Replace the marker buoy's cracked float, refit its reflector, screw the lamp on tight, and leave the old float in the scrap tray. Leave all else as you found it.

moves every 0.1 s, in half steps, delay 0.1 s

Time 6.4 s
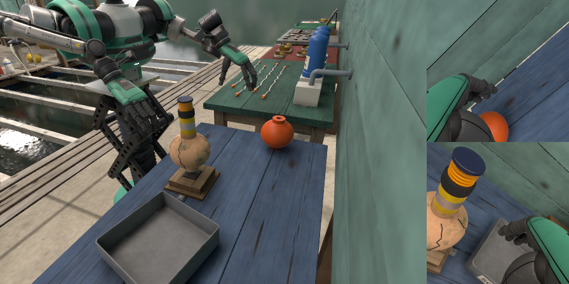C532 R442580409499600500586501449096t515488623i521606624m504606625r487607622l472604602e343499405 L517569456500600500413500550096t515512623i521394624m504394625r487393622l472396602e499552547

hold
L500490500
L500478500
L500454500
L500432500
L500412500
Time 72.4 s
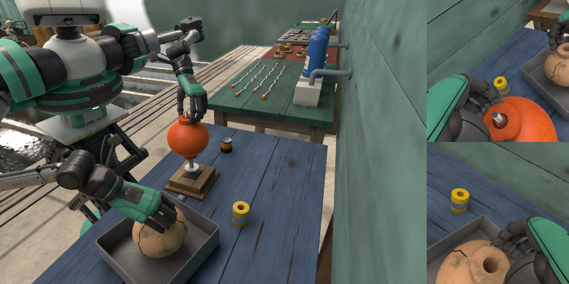C532 R460616351507595530597501475061t515509624i522583626m504586626r488582622l473582610e348578342 L475588424482596481433502574044t516482624i522422625m504424626r488431622l472429609e475535536

Rt500502501m500497500 L499550502
Rm500497500 L499536502500500500500e503506500
Rt500503500 L499526502
hold
L502502501i498523495m501515495
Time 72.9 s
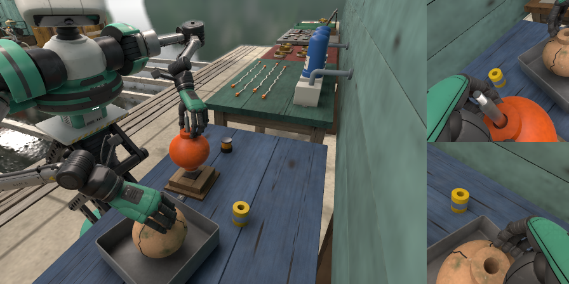C532 R460616351507595530597501475057t515510625i522583626m504583626r488583622l472585610e349578342 L475597424482596481433502574044t516482624i522422625m504424626r488431622l472429609e476538536

hold
Rt500501500 L499502502
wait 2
Lt501465489
R500496500t500498500i499503500m500503500r500503500l500503500 Lt500473493i499518497m501511497
R500484500t500491500i499508500m500509500r500509500l501505499 Lt500490498i499506499m500504499
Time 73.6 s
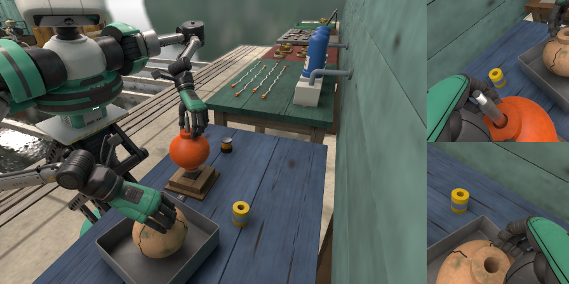C532 R460616351507595530597501475058t515511624i521583626m504583626r488584622l472586610e349578342 L475597424482596481433502574044t517482624i521422625m504424625r488431622l472429609e476538536

R502468501t500486500i500511500m500511500r500511500l501507498 L499500502t500501500i500499500m500499500r500499500l500499500
R505444503t500490500l500507497 Lt500501500i500499500m500499500r500498500l500498500
R514432508497500500500t500496500 Lt500502500i500499500m500499500r500497500l500497500
R544458521492500501500 Lt500502500i500499500m500498500r500497500l500497500
R573498532488500503500t500501500 L500496500t500505500i500496500m500496500r500494500l500494500
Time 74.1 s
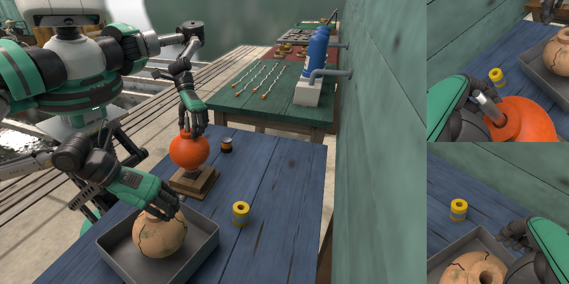C532 R464604353507596528597500475081t515498625i521594626m504594626r488594622l473592608e354577341 L475597424482597481433502574051t517485624i521418625m504421625r488428622l472426609e476538536

R590528542488500503500 L500484500t499510500i500490500m500490500r500487500l500485500
R593536542486500502500 L503466502t499513500i500485500m500485500r500485500l501485499
R590540542485500504500 L509448511501496498500t499512500r500484500l501488498
R590540542485500504500 L516444526504490498500t499507500i500496500m500495500r500489499l500494498
R590542542484500501500 L530482548507484497500i500502500l499495498
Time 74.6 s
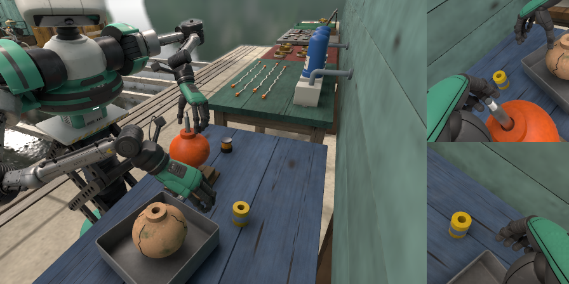C532 R487613363503599516597502476080t515499625i521594626m504594626r488595622l473592608e379583348 L477588426483597481430502572081t515500624i521403626m504405625r488407622l473407608e474535538

R592542543484500501500 L544534566510478497500
R592542543484500501500e589492551 L551566576511474495500
R590542542485500504500 L551570576511472495500
R582544536486500502500 L549568576511472495500l500501501
R570546533487500501500 L549568576512474494500
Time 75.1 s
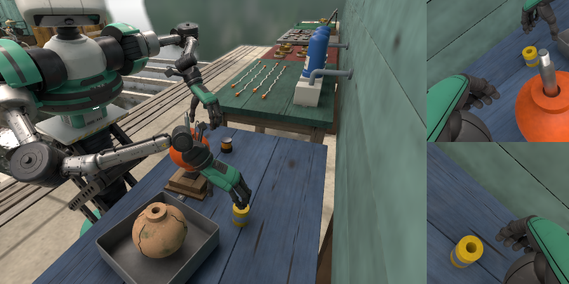C532 R509623373499600504597502476080t515499625i521594626m504594626r488595622l473592608e401581362 L489602445490599487416499555081t515501624i521405626m504406626r488405621l472405607e467542549

R545544520 L550570578512474494500l501500500
R520538510496500499500 L551570576512472494500l500499500
R504526501 L550568575511472495500
L549566572511474495500
L548566571509474494500
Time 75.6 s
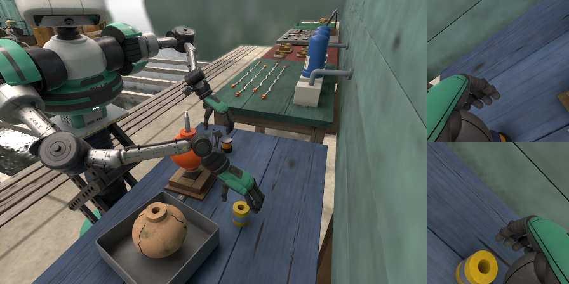C532 R515631376499600500597501476080t515499625i521594626m504594626r488595622l473592608e407580369 L501617462496600494407498536081t515501624i521405626m504406626r488405621l472405607e462546555

L546562567509476494500
L535548554508482496500
L525532537507488497500
L512514518504492498500
L504504505
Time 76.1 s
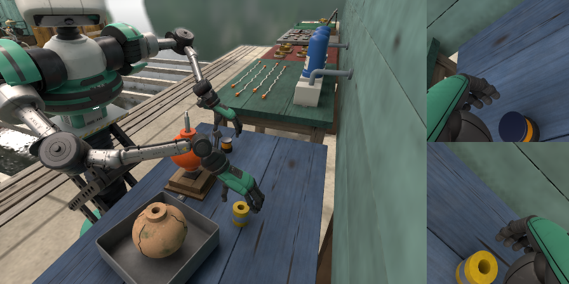C532 R515631376499600500597501476080t515499625i521594626m504594626r488595622l473592608e407581369 L510630477500600500402499520081t515501624i521405626m504406626r488405621l472406607e460548556

hold
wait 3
L500498497
hold
hold
hold
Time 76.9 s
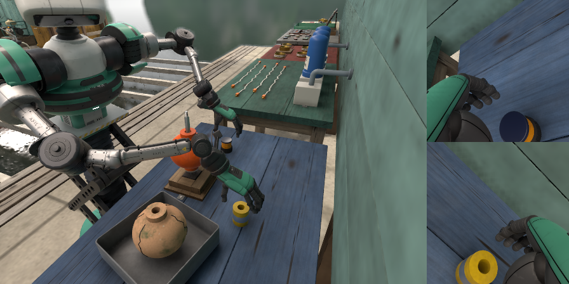C532 R515631375499600500597501476080t515499625i521594626m504594626r488595622l473592608e407581369 L510630476500600501402500519081t515501624i521405626m504406626r488405621l472406607e461548555

R500512503i500502500r500498500l499502499
R502526504t500508501i500498500m500498500r500495500l499500500
R502542504t500502500i500500499r500499500l499499500
R502546501t500506500i500495500m500493500r500495500l499497501
R500542500t500508500i500491500m500488500r500491500l500493500
R500532500t500509500i500488500m500488500r500489500l500492499
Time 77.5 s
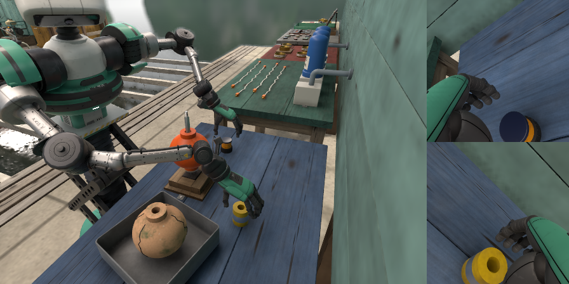C532 R515639376499600500597501476070t515505625i521591626m504589626r488589622l473586610e408583372 L510630476500600501402500519081t515501624i521405626m504406626r488405621l472406607e461548555

R500516500t500509500i500490500m500488500r500489500l500493499
Rt500508500i500489500m500487500r500488500l499491499
Rt500509500i500488500m500494500r500493500l499495500
Rt500509500i500494500m500495500r500494500l500495500
Rt501508499i500496499m500497499r500495500l500496500
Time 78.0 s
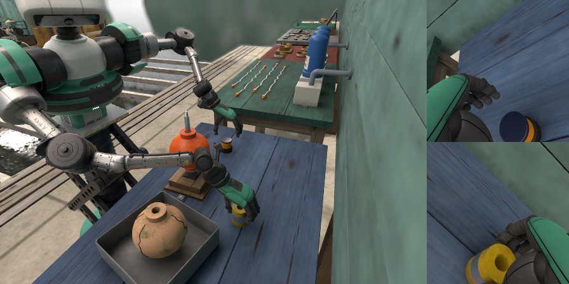C532 R515642376499600500597501476044t515515625i521576626m504573626r488573622l472574609e408583373 L510630476500600501402500519081t515501624i521405626m504406626r488405621l472406607e461548555

Rt502522495i499489497m500493497
Rt503534489i499481495m500489496
Rt503536488i499480495m501488496
Rt503537488i499477494m501485496r500498500l500498500
Rt503536488r500497500l500497500
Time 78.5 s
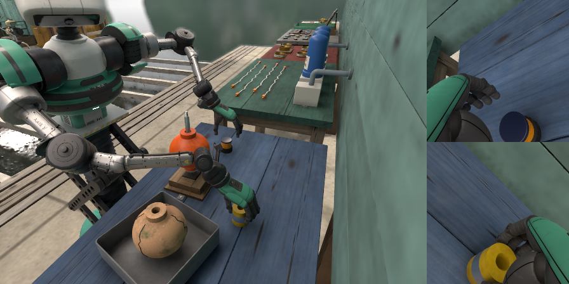C532 R515642376499600500597501476040t515519624i521576625m504573626r488568622l472570609e408583373 L510630476500600501402500519081t515501624i521405626m504406626r488405621l472406607e461548555

R500488500t503535488
R500478500t502528492i499481496m501487496
R500462500t501521495i499485497m501489497
R499450502t500520496
R499438502t500520496i499486498
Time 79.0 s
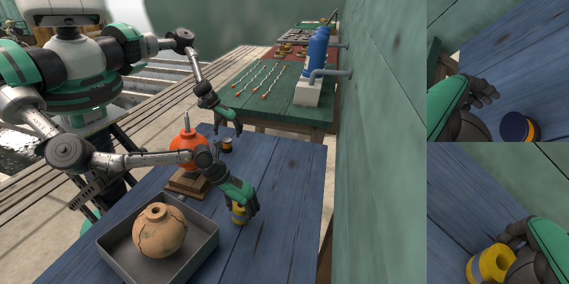C532 R516637376500600500597500476041t515518624i521575625m504572626r488565622l472567609e407582371 L510630476500600501402500519081t515501624i521405626m504406626r488405621l472406607e461548555

R499438502t501523495i499485497
R500450500t501526494i499485497e502482484
R500464500t502530492i499484496m500489496 Le503494500
R500482500i499483496
Rt502531492m501488496
